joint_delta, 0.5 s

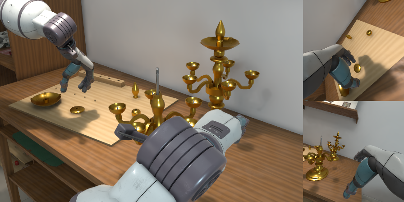R joints 28 44 34 112 85 -79 -9, 602 -498 277, 29 43 -86, 88 23 41, 119, tips 21 -14 152, 30 130 154, 6 130 155. L joints 115 58 -100 124 59 -95 76, 598 285 147, -31 24 -92, -92 -30 24, 65, tips 21 -15 153, 34 -101 155, 9 -101 155. Torso joints 469. Base. Camera 236 -939 664, 44 79 -42, 86 -50 -3

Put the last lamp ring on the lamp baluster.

R500501500500500500500500t500500500i500500500m500500500 L455529455480430506464501t500500500i500500500m500500500 B500500500
